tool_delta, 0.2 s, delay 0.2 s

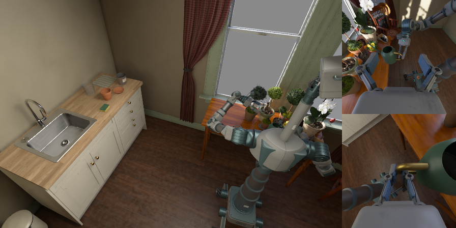R 862 1291 1096, -59 69 43, 72 21 66, 12. L 728 1065 1189, 86 32 -41, -42 -1 -91, 96. Base. Camera 1515, -1 69 73, 100 1 0

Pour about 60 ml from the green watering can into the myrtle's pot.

R508534459508502502488 L500500501500500500500 B500500500
